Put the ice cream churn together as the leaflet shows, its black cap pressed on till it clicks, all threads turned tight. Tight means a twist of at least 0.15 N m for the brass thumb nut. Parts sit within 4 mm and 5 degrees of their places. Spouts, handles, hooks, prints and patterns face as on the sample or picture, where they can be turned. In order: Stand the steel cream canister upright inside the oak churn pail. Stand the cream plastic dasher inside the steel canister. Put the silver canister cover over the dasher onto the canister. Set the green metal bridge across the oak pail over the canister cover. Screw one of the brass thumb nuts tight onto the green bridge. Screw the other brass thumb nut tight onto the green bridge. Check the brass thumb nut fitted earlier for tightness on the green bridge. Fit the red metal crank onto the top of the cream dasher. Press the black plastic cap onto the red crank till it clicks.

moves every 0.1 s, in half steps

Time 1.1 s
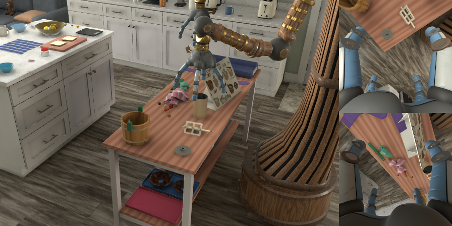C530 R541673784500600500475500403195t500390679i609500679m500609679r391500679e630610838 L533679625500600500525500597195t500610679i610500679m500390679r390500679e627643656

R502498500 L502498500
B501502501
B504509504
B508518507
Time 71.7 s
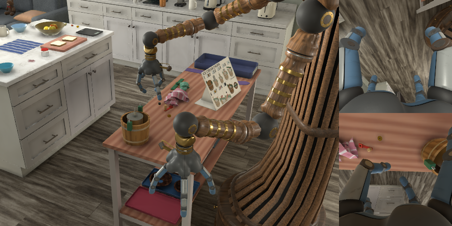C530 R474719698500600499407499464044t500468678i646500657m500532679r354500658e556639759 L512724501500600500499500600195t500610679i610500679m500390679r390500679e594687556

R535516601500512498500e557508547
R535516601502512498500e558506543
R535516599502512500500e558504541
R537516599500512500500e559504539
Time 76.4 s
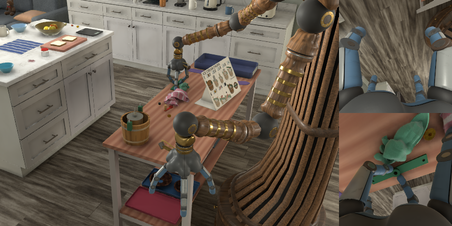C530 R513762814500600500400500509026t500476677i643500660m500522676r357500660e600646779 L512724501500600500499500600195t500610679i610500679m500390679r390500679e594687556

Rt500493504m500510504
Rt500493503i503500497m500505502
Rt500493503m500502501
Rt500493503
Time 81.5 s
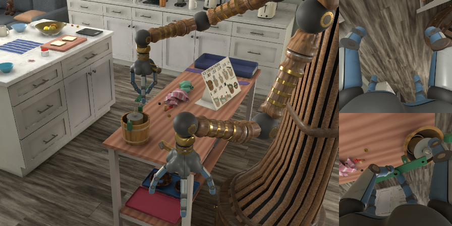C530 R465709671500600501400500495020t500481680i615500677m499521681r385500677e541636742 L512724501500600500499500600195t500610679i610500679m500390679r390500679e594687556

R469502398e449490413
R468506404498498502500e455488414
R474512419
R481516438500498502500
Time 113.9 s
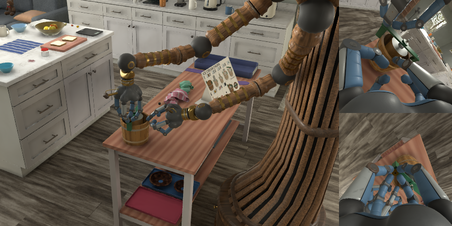C530 R451722624500600500514500599019t500479678i520499679m500519675r481498678e538651682 L475732640408531523470405508015t500500678i534500632m500466632r466500632e633668642

R502500500500402500500t500496500i504500500r497501500
R502498500500400500500 Lt500494497
R502498498500400498500i504500500m500502502r495500500
R502498498500400498500t500499500m500503503r496501500e482478511
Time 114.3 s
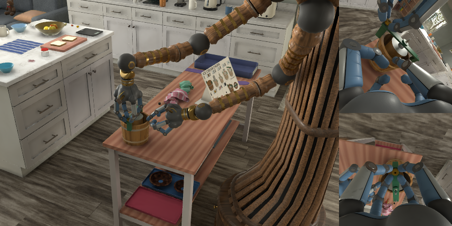C530 R451722625500600500450500586025t500476678i523499678m500521675r478499679e536649685 L475732640408531523470405508015t500500678i534500632m500466632r466500632e633668642

R502498498500400500500i502501500m500504503 Lt500495498
R502498500500400500500t500499500m500503502
R502498500500400498500
R502498498500402498500t500499501e486476510 Lt500496498
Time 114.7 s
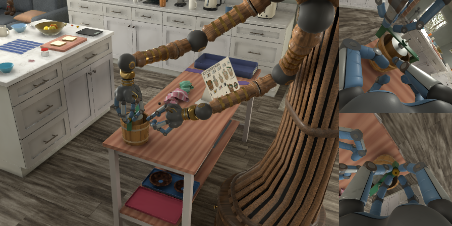C530 R451722625500600501402500518030t500475678i525500678m500525678r475500679e533646688 L475732640408531523470405508014t500500679i534500632m500466632r466500632e634668642

R502498498498402500500m500501501 Lt500495497
R502498500500400500500 Lt500497498
R500498498500400500500
R502498500500400498500e485478504
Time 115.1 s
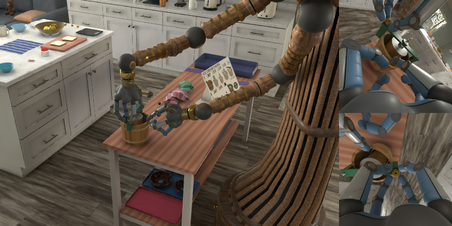C530 R451722624500600500416500445031t500474679i525500678m500526679r475500679e531642691 L475732640408531523470405508015t500500679i534500632m500466632r466500632e634668642

R502498500500400498500 Lt500496497
R500496500500400500500
R502498498500402500500
R502498498500404500500e487478504
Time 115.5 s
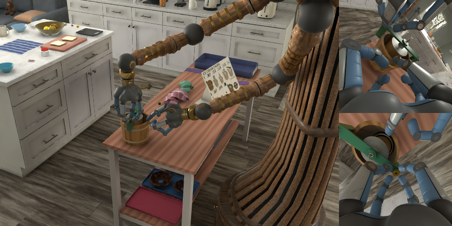C530 R451722625500600500477500403031t500474679i525500678m500526679r475500679e529639693 L475733640408531523470405508015t500500679i534500632m500466632r466500632e633668642

R504498499500404500500
R502498500500406500500
R502498498500406500500
R502498498500404500500
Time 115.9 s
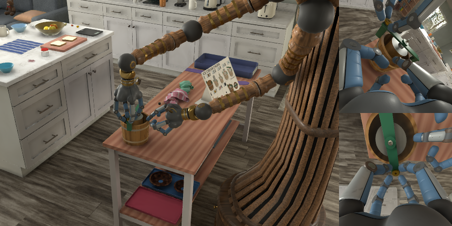C530 R451722625500600500539500408031t500474679i525500678m500526679r475500679e527635695 L475732640408531523470405508015t500500679i534500632m500466632r466500632e633668642

R502498498500404500500e488478498
R502498500500404500500e484470500
R502496500500404500500
R502498498500406500500 Lt500495498
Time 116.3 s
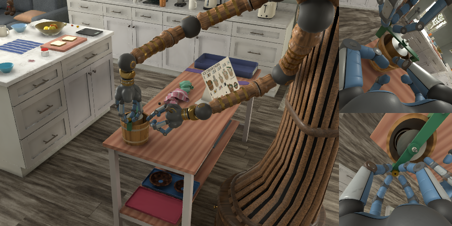C530 R451721625500600500594500466031t500474679i525500678m500526679r475500679e524630696 L475733640408531523470405508015t500500679i534500632m500466632r466500632e633668641

R503500496500406500500e488478496
R502500498500404500500e478454499
R500498500500404500500e476444496
R500498500500404500500e477444490 Lt500497498
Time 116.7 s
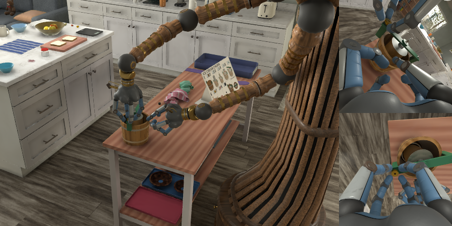C530 R451722625500600500593500538031t500474679i525500678m500526679r475500679e521622697 L475732640408531523470405508015t500500679i534500632m500466632r466500632e634668642

R502498498500426500500e483458489
R502496498500466500500
Lt500496497
hold
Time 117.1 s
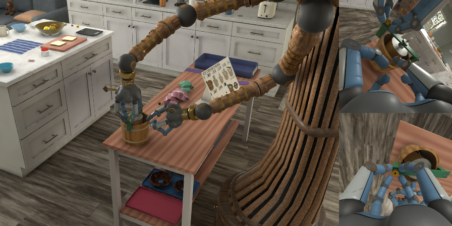C530 R451722624500600500580500559032t500474679i525500678m500526679r475500679e518616696 L475733640408531523470405508015t500500679i534500632m500466632r466500632e634668642

R502498500
hold
Lt500495497
hold
R502500498
Lt500495497
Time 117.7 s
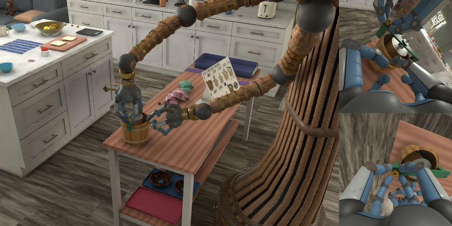C530 R451722625500600500581500559032t500474679i525500678m500526679r475500679e519616696 L475732640408531523470405508015t500500678i534500632m500466632r466500632e633668642

hold
Lt500494497
Rt500503500i498500500m500497500r502500500
Rt500509500i492500500m500491500r508500500
R504498499500504500500t500503499i499500499m500498499r502500499 Lt500495498
R502498498500516500500t500505497i493500497m500492496r508500497
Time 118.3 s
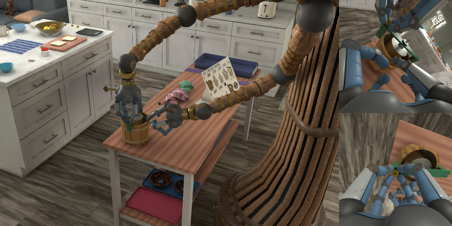C530 R451722625500600500582500557021t500479679i521500678m500520679r479500678e519617696 L475732640408531523470405508014t500500679i534500632m500466632r466500632e634668642

R502498498500532500500t500508495i488500494m500488493r512500494
R503498496500558500500t500511494i484500492m500484492r516500492e509524495 Lt500496498
R503498496500582500500i487500494m500487494e519554493 Lt500498498
R502498498500596500500t500509496m499488494r512498494e531576493 Lt500497498
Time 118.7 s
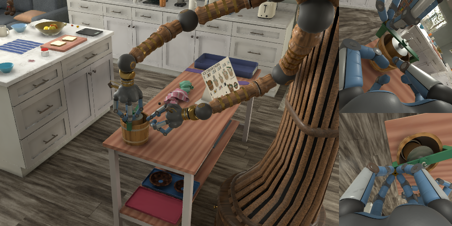C530 R451722624500600500599500510015t500482677i517499677m502516677r483501677e521622696 L475732640408531523470405508015t500500679i534500632m500466632r466500632e634668642

R502498498500602500500m497489494e537584483 Lt500498498
R502498498500604500500i488502494e540582474 Lt500495497
R504500499502602502500r512498493e535564471
R504500499502600502500
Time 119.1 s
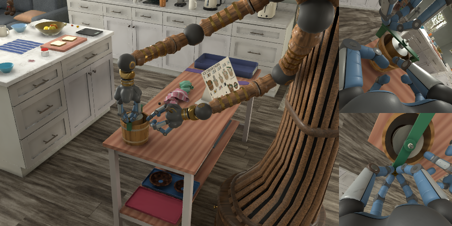C530 R451722624500600499584499445015t500482678i517499677m501516677r482501677e529639693 L475732640408531523470405508015t500500679i534500632m500466632r466500632e634668642

R502498498502600500500
R502498498502600500500
R502500498500598500500
R502498498500598500500
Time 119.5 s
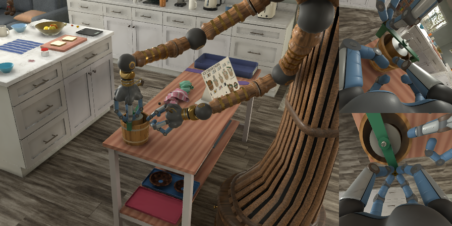C530 R451722624500600499513499401015t500482678i517500677m500517677r482501677e532644690 L475732640408531523470405508015t500500679i534500632m500466632r466500632e634668642

R502498498502600500500
R502498498502600500500
R504498501500600502500r513497493e506512487
R502498500500600502500
